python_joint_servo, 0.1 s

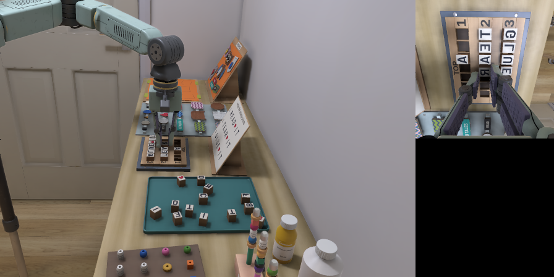R joints -92 96 99 113 88 80 47, 590 269 44, 0 0 -100, -93 -38 0, 18. Torso joints 610. Base. Camera 942 -555 493, -24 86 -44, 95 30 6
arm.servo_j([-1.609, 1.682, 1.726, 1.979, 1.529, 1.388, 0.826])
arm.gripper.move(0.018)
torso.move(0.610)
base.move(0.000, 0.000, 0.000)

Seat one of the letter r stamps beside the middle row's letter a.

arm.servo_j([-1.609, 1.679, 1.731, 1.979, 1.534, 1.385, 0.824])
arm.gripper.move(0.010)
